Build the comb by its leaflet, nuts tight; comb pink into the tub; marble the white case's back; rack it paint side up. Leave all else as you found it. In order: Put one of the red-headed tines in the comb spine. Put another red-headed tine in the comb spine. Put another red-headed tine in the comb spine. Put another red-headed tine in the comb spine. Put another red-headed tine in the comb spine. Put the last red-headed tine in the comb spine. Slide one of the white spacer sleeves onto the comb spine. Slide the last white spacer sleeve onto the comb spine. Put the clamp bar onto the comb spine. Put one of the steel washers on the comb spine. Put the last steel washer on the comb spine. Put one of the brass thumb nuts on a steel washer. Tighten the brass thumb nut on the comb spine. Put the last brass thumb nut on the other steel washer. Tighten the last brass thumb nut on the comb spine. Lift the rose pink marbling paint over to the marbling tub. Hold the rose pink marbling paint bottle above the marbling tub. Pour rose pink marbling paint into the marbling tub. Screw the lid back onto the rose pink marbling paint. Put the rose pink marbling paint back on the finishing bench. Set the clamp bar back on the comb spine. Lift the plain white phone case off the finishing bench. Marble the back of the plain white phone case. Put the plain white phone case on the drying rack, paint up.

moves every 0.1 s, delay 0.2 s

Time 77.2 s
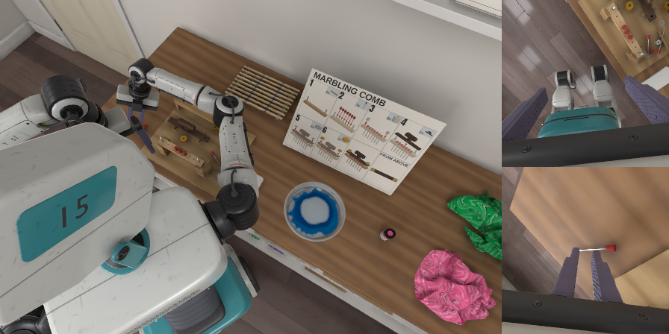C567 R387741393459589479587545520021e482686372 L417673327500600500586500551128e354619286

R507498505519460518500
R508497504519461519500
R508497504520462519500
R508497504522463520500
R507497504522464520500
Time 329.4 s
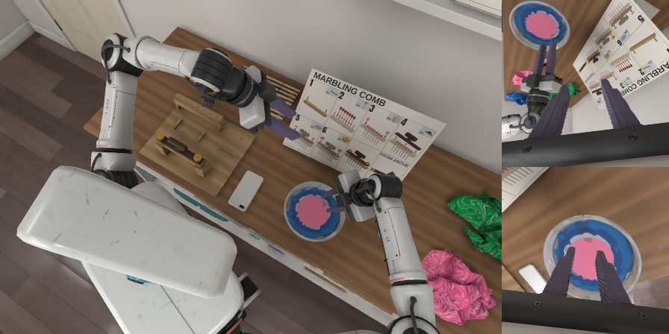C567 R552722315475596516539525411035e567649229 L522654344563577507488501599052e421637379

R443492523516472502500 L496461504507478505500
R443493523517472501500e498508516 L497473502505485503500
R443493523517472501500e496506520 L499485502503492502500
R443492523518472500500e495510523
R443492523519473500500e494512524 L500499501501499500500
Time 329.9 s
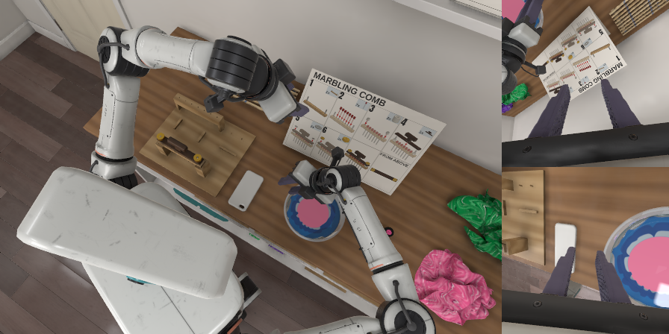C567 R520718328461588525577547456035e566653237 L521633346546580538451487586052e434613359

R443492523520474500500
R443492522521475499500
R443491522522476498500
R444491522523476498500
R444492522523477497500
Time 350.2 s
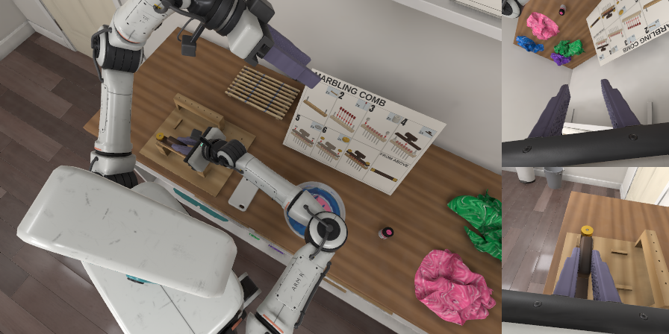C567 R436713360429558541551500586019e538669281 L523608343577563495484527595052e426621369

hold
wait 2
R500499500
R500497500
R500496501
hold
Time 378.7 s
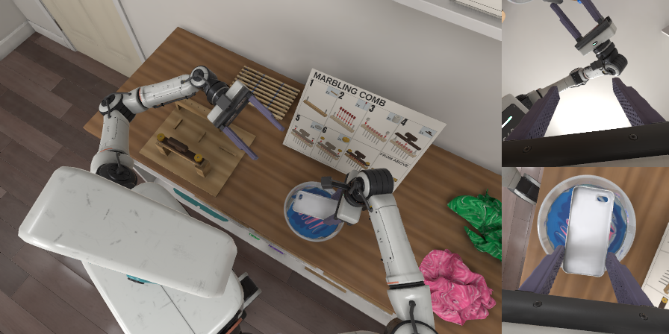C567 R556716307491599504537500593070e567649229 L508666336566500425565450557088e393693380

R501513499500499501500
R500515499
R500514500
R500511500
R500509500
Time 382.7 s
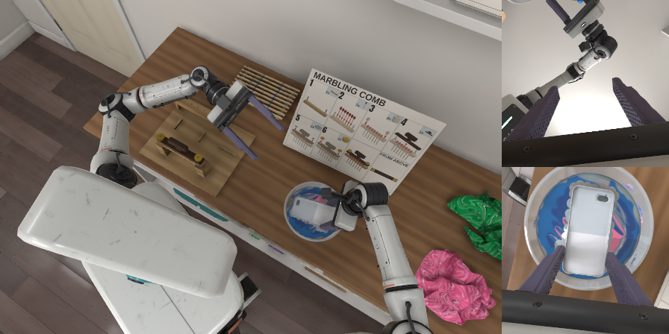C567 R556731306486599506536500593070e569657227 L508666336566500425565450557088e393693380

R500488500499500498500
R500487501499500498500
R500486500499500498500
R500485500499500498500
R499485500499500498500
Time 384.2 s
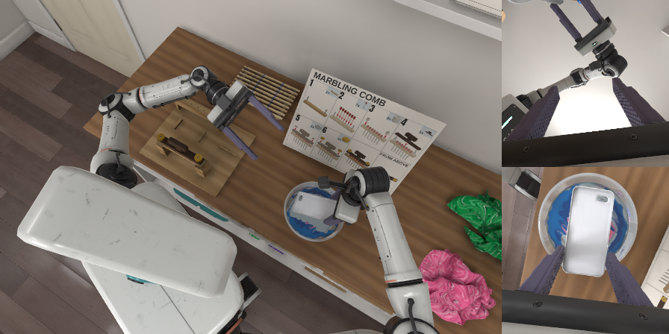C567 R556716306494600503536500593070e567649230 L508666336566500425565450557088e393693380

R490490500508507512500 L501500498505501497500
R486486501511510518500e504508471 L503500495510502494500
R484483501513511523500 L505499490519503489500
R482480501513512525500 L507499486527505484500
R482478500513512526500 L508499483532507480500
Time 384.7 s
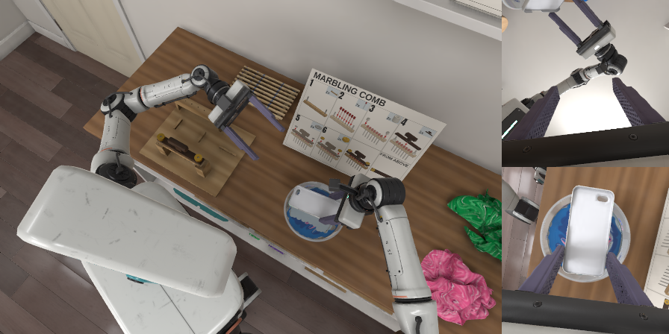C567 R551712306476596515546497589070e568652221 L508666335565503424564443552088e395693380

R482477500512511527500 L508500483535509478500
R482477500511510528500 L508500483536511478500
R483476500510509528500 L509499483535514478500e536485505
R484476499509508529500 L509498483533516479500
R485475498509507530500 L509499483533518479500
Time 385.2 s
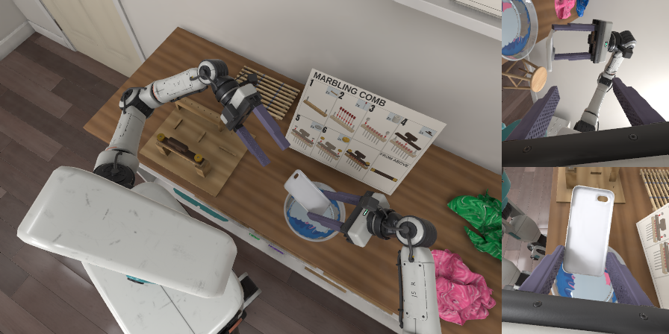C567 R540698307438564546565508576070e568665201 L513666326558530424533406489088e415688384

R485475498509506530500 L508499483532520479500
R485475498509504530500e494517484 L508498484530521480500
R486474497508503530500e495515489 L507499485528522482500
R487474496508501530500 L506499487525521485500
R488476496507500528500 L505499491517515489500
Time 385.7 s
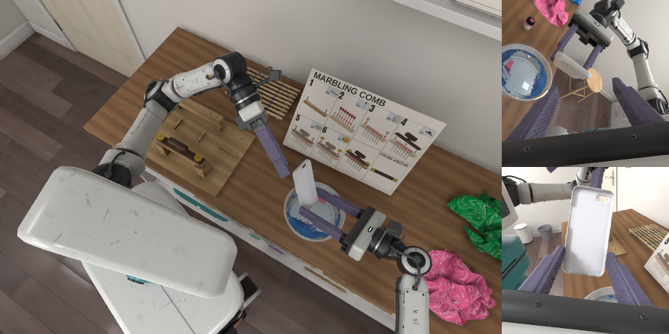C567 R533686306423520560563530571070e566673192 L517665317547552429488424436088e433681383

R490478497506500525500 L503499495510509493500
R493484498505500519500 L501500498505505497500
R496490498504500512500
R498495499502499506500
hold
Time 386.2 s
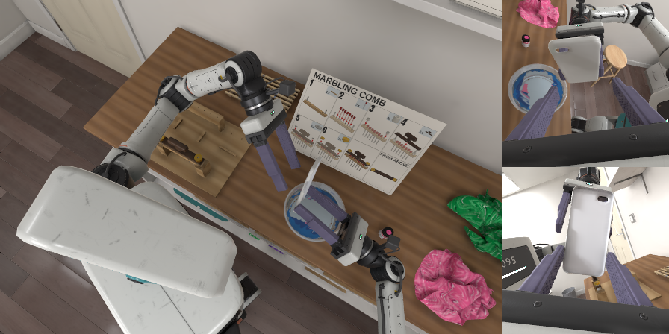C567 R527674304425475561545549575070e563682189 L519665313540564435458450424088e444674380

R500500500
hold
hold
L502501498
L504502496
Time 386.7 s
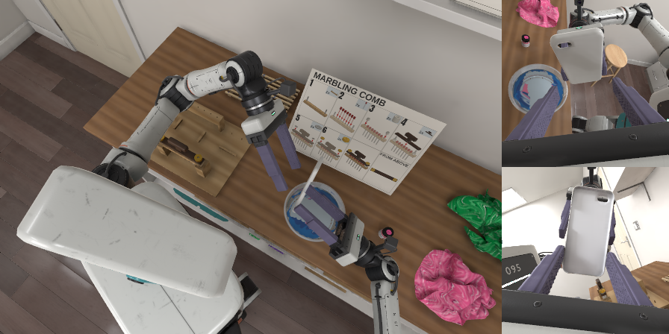C567 R527672304426470560542550576070e563683190 L520665313540564435458450424088e444674380

L508504493500499500500
L510505491
L511505490
L511505491
L509504493
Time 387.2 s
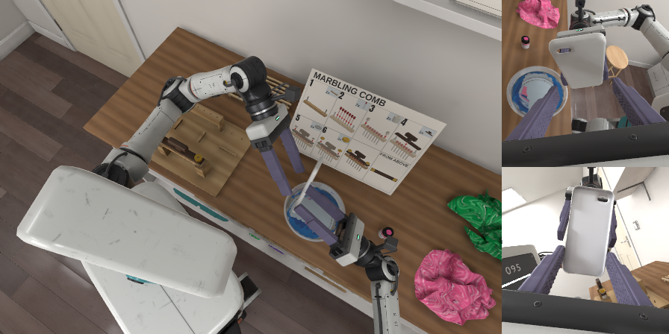C567 R527672304426470560542550576070e563683190 L523667310541564435458450424088e446674379

L506503495
hold
hold
L500500500500500500497
hold
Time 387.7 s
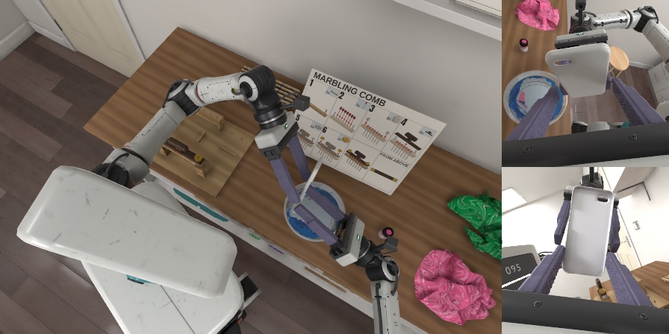C567 R527672304426470560542550576070e563683190 L527668307541565435458450424088e449674377

hold
L500500500500500500497
hold
L500500500500500500497
hold
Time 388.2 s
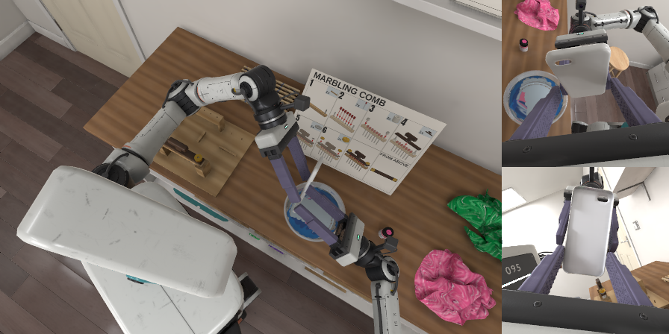C567 R527672304426470560542550576070e563683190 L527668307541565435458450424082e450675377

L499500500500500500497
hold
L500500500500500500497
hold
L500500500500500500497
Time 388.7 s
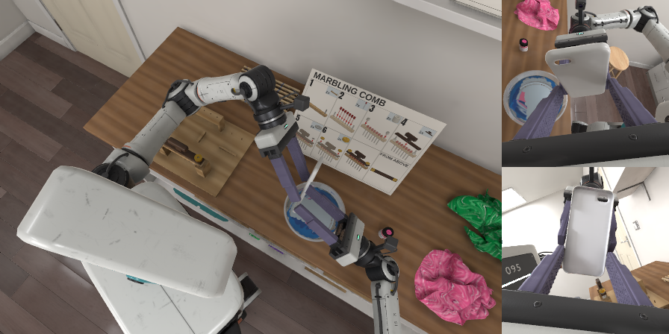C567 R527672304426470560542550576070e563683190 L527668307541564435458450424076e449675377

hold
L500500500500500500497
hold
L500500500500500500497
hold
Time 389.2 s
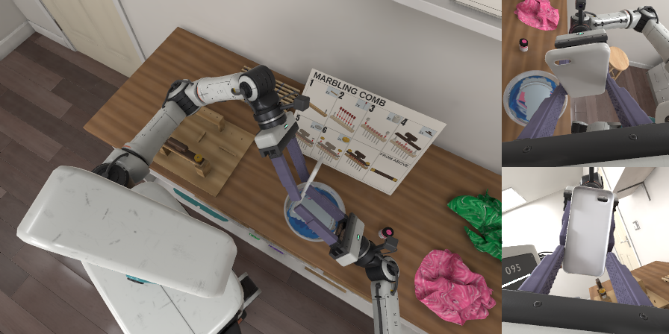C567 R527672304426470560542550576070e563683190 L527668307541564435458450424069e449675377

hold
R500500500500500500519
hold
hold
hold
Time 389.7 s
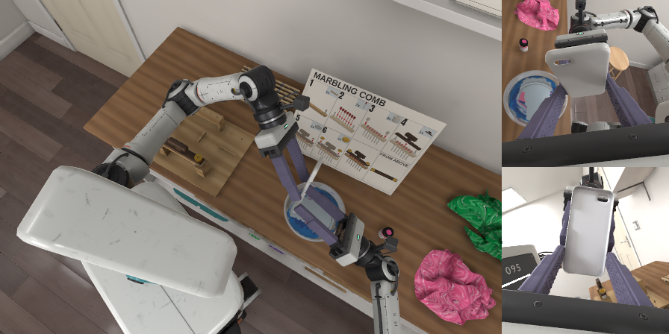C567 R527672304426470560542550576074e563683190 L527668307541564435458450424069e449675377

R504501497
R510502493
R519503487
R529505481
R530506480
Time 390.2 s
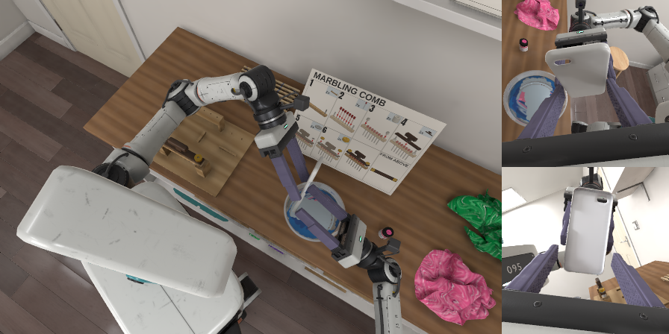C567 R529673302426470560542550576089e563683189 L527668307541564435458450424069e449675377

R523505484
R514502491e500495498
hold
R501500499
hold
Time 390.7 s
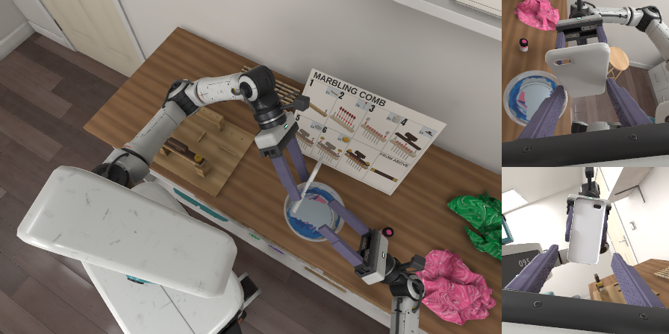C567 R542675294426470560542550576089e562681185 L527668307541564435458450424069e449675377

hold
L500503507499496502500
L499507516498491506500
L497512529495484510500
L496517540492478514500
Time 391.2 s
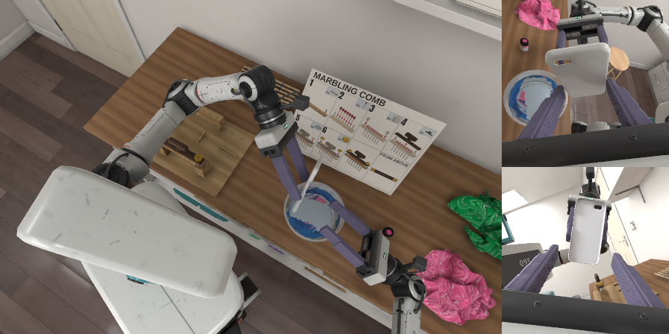C567 R542675293426470560542550576089e562681185 L527669308542565436461449423069e449675378

L495521549490473517500
L495523553489471518500
L495524554488470517500
L495524555487469516500e465502507
L494524555487469515500
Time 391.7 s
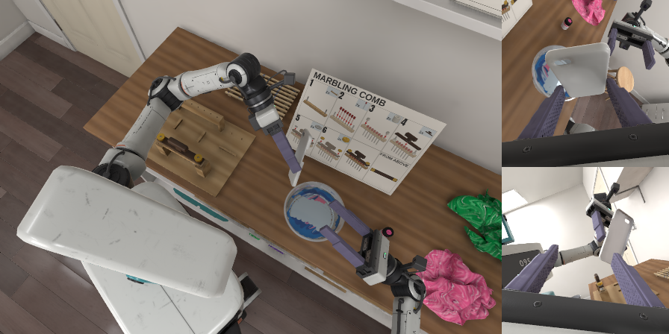C567 R542675293426470560542550576089e562681185 L524679330549568445511433427069e433678383

L494523555486469514500
L495523555485469514500
L495523554485469513500
L494523554485468511500
L494523555484468510500
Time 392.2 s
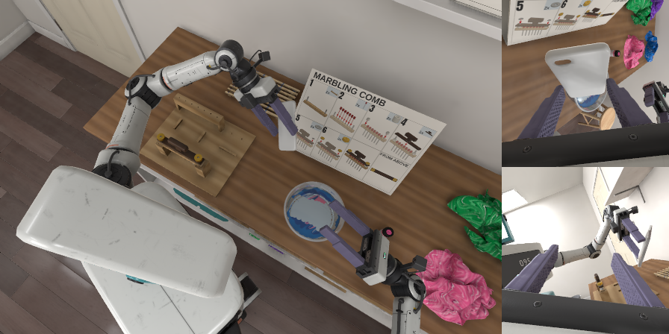C567 R542675293426470560542550576089e562681185 L521692361558570459564429470069e416680385

L494523555483468509500
L495523555483468508500
L494523555482468507500
L494523555482468506500
L494523554482469504500
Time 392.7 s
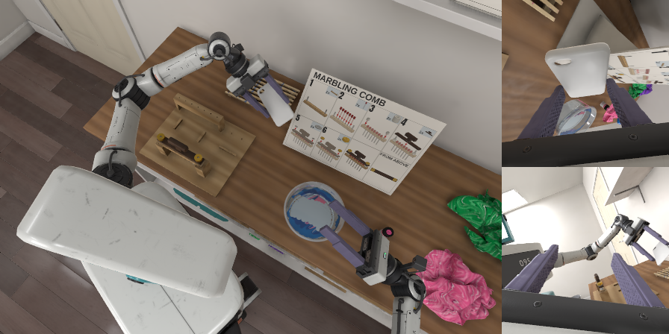C567 R542675293426470560542550576089e562681185 L518704391566571474575444535069e407682385

L495524553481469503500
L495529550480469502500
L496533546481469501500
L496534541482471500500
L497533534484474500500
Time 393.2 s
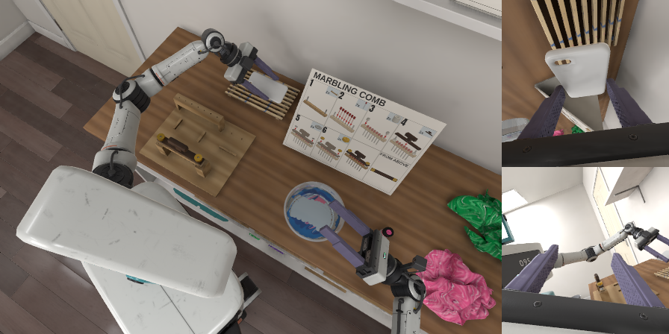C567 R542675293426470560542550576089e562681185 L514718420571569488540474588069e407685384

L498525524488481500500
L499516515493488499500
L500507507497494499500
L500502502
hold
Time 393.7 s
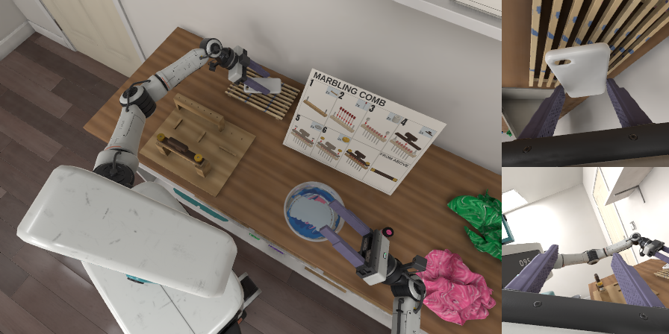C567 R542675293426470560542550576089e562681185 L512734437574567500499500600069e410690383

hold
L500503500
L500507500
L500512500
L500514500501500500500
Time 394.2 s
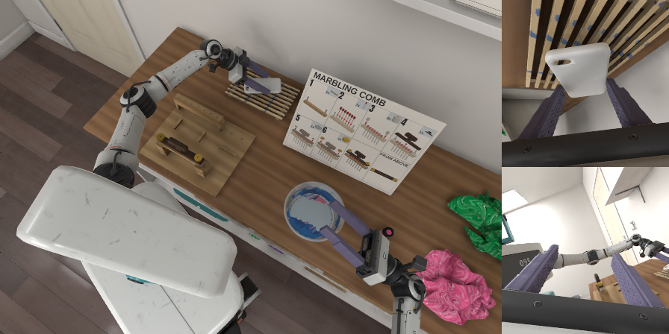C567 R542675293426470560542550576089e562681186 L512735437574567501499500600069e410690383

L500514500
L500511500501500500519
L501506500
L501503500
L500502500
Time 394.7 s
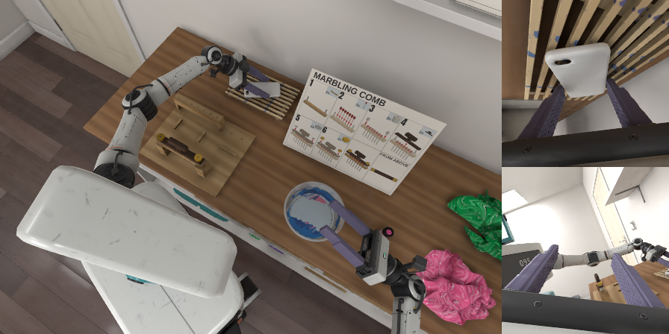C567 R542675293426470560542550576089e562681186 L512741438574567502499499600069e410693382

hold
hold
hold
hold
hold
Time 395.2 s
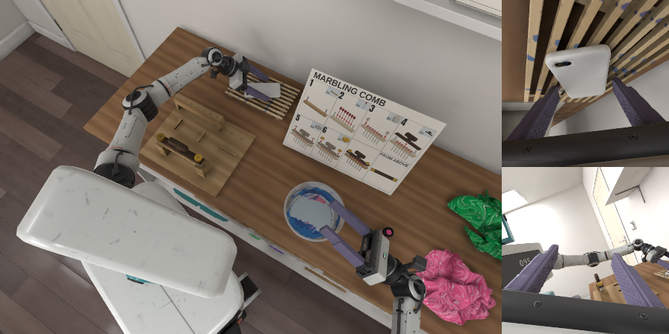C567 R542675293426470560542550576089e562681186 L513742437574567502499499600088e411693382

L500496500
L499491500
L498481500
L496470500
L492458500
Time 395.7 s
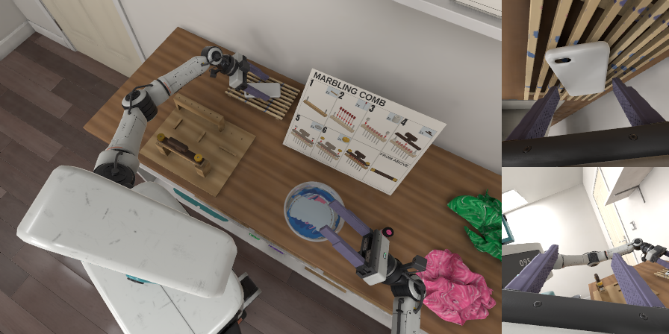C567 R542675293426470560542550576089e562681186 L512740438574567502498499600088e410693382

L489452499
L488451500
L489456500
L492467500
L494480500
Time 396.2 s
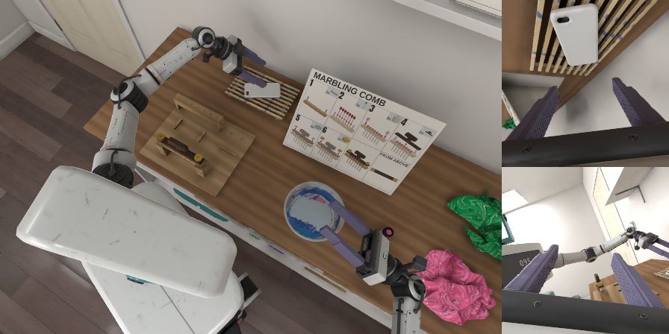C567 R542675293426470560542550576089e562681186 L507716437574567502498499600088e404682384

L497491500
hold
hold
hold
hold
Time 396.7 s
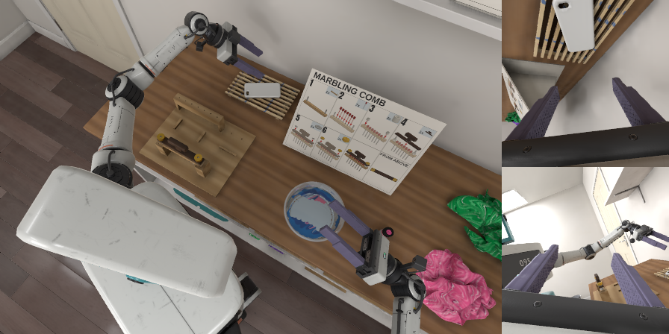C567 R542675293426470560542550576089e562681186 L505708437574567502498499600088e403680385

hold
hold
hold
hold
hold
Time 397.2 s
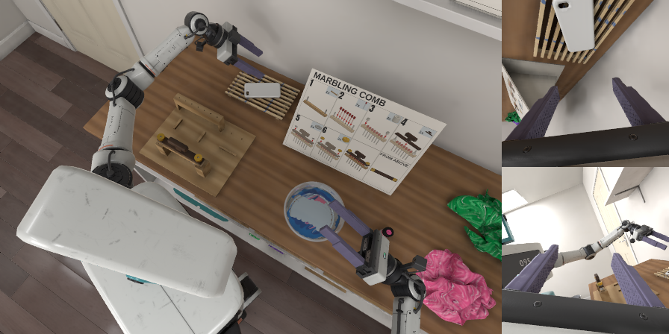C567 R542675293426470560542550576089e562681186 L505708437574567502499499600088e403680385

hold
hold
hold
hold
hold
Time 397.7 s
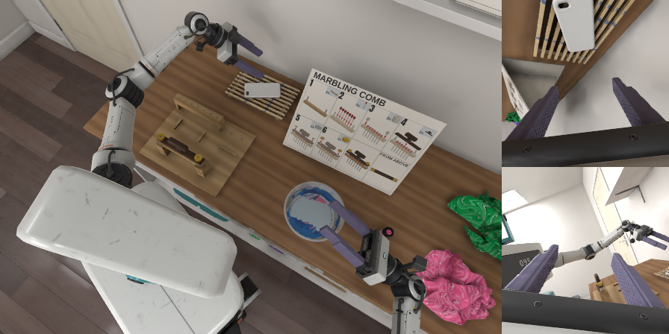C567 R542675293426470560542550576089e562681186 L505708437574567502499499600088e403680385

hold
hold
hold
hold
hold
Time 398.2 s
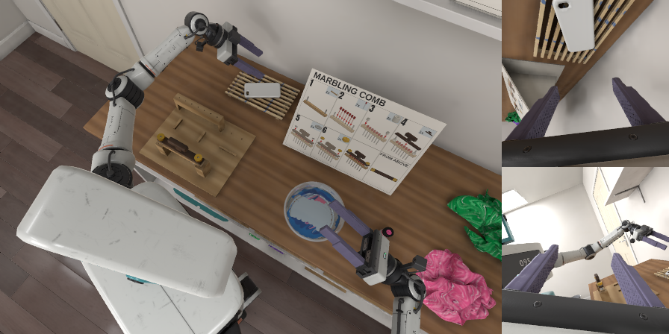C567 R542675293426470560542550576089e562681186 L505708437574567502499499600088e403680385

done
